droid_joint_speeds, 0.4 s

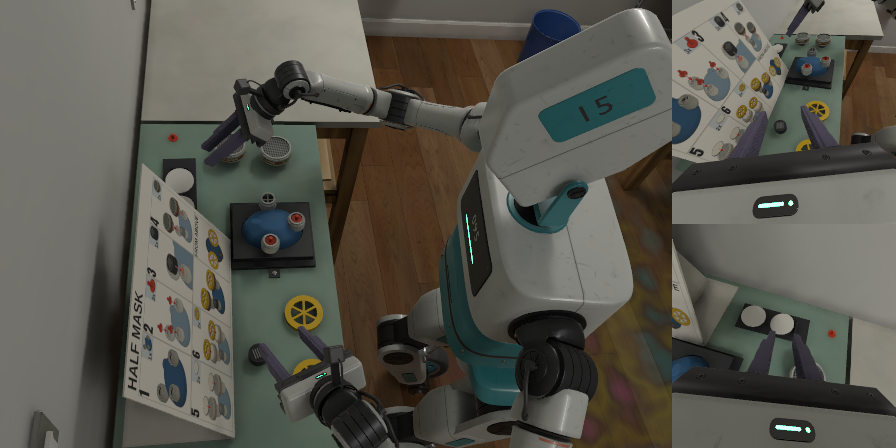R joints 42 42 -22 96 -130 77 5, 637 -307 940, 64 19 -75, 29 -96 1, 32. L joints 25 61 -16 127 -90 63 -16, 447 153 1000, 40 -70 -59, -87 -50 1, 62. Torso joints 336. Camera 480 571 1975, -10 -57 -82, -99 -1 13

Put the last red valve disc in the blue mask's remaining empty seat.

[0.24, -0.10, -0.01, -0.84, -0.01, -0.37, -0.39, 0.75, 0.28, -0.48, -0.65, -0.08, -1.10, 0.31, 0.80, 0.51, 0.000]
